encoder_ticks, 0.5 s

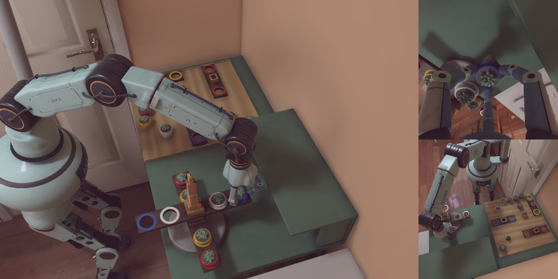R joints 24 51 56 4 66 36, 593 -268 136, 1 1 -100, 48 -88 0, 47, tips 0 -32 146, 27 15 146, -28 16 147. Torso joints 292. Base. Camera 473 -899 1130, 4 65 -76, 99 -11 -4
2324,2628,2689,2089,2800,2454,47,0,-32,146,27,15,146,-28,16,147,292,0,0,2048

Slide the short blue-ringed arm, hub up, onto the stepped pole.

2324,2614,2683,2089,2820,2455,64,0,-42,146,37,21,146,-36,21,147,292,0,0,2048
